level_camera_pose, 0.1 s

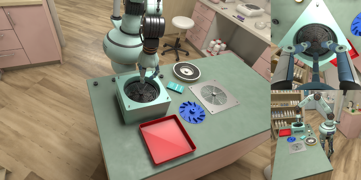R 86 525 566, 1 100 0, 58 0 -81, 34, tips 0 -25 147, 22 12 147, -22 12 147. Base. Camera 1560, 5 74 67, 100 -7 0
R522631391501600500558500419034t500500500i500500500m500500500 B500500500

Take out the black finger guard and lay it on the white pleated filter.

R515638386500600500558500419034m500500499
